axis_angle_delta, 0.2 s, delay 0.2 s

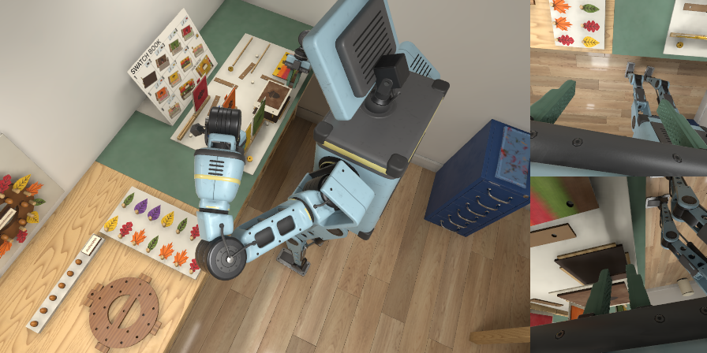R 422 -341 875, -8 56 -82, -99 -15 0, 21. L 283 320 1229, 0 0 -100, 0 -100 0, 110. Base. Camera -29 696 2120, 21 -41 -89, -83 -55 6

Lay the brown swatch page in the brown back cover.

right position: 0.0 -0.1 -0.7; rotation: 0.93 -0.37 -0.05 0.1; gripper: 0.1
left position: 0.0 0.0 0.0
base: 0.0 0.0 0.0
